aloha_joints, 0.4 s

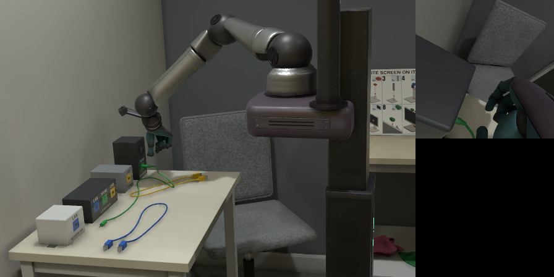R joints 43 81 44 76 75 -64 -44, 602 -253 80, 11 2 -99, -1 -100 -2, 13, tips 17 27 106, 17 67 108, 6 43 74, -10 41 65, -21 39 59. Torso joints 844. Base. Camera -227 1430 615, 34 -91 -25, -94 -33 -5
[0.747, 1.410, 0.769, 1.333, 1.312, -1.124, -0.772, 0.14, 0.017, 0.027, 0.106, 0.017, 0.067, 0.108, 0.006, 0.043, 0.074, -0.010, 0.041, 0.065, -0.021, 0.039, 0.059, 0.844, 0.000, 0.000, 0.000]

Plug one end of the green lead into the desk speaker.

[0.767, 1.420, 0.741, 1.377, 1.178, -1.024, -0.665, 0.07, 0.017, 0.030, 0.106, 0.017, 0.064, 0.107, 0.006, 0.043, 0.073, -0.010, 0.041, 0.066, -0.021, 0.039, 0.059, 0.844, 0.000, 0.000, 0.000]
